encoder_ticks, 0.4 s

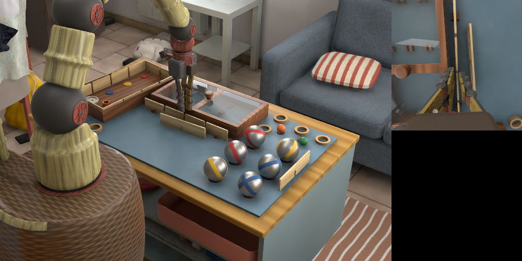R joints -8 28 27 90 0 35 100, 617 80 83, 0 0 -100, -100 3 0, 12. Torso joints 291. Base. Camera -704 -911 1045, 68 49 -54, 58 -82 0
1961,2365,2354,3067,2048,2450,3180,12,291,0,0,2048

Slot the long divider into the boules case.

1964,2371,2360,3067,2047,2438,3181,12,291,0,0,2048
